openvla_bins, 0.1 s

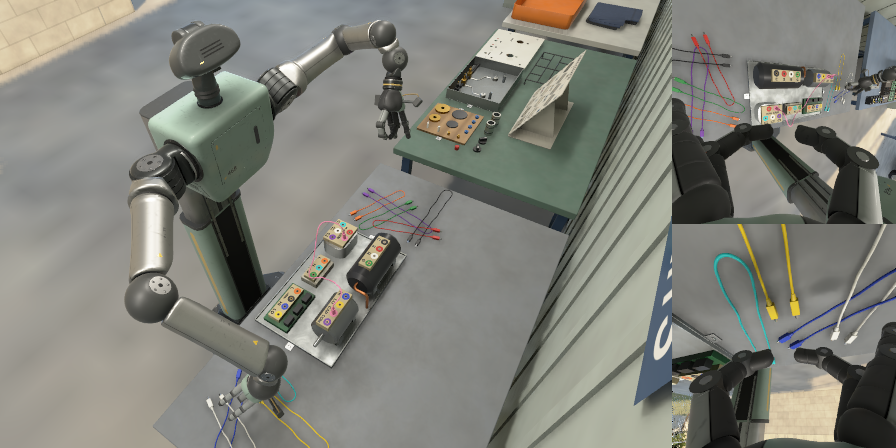R -216 442 1188, -22 36 91, -74 54 -40, 21, tips 0 -20 129, 23 102 129, 0 18 131, -23 101 131. L 160 -262 1330, -6 96 26, -54 18 -82, 22, tips 0 21 129, 23 -103 129, 0 -19 130, -23 -100 132. Base. Camera 1247, -4 -66 -75

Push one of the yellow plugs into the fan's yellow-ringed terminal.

127 136 130 124 123 122 43 128 128 128 128 128 128 128 128 128 128 128 128 128 128 128 128 128 128 45 128 128 128 128 128 128 128 128 128 128 128 128 128 128 128
